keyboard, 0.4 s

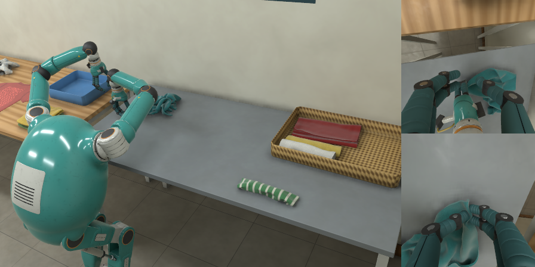R -532 1113 1888, 0 100 3, -94 -1 33, 0, tips 0 -7 142, 12 8 144, -12 8 145. L -615 970 1950, 8 99 12, 65 -14 75, 27, tips 0 23 145, 12 -22 146, -12 -22 147. Base. Camera 1153, -5 56 82, 100 10 0

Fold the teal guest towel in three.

R> a19 r3 s57 k1 q1 index 0 -1 0
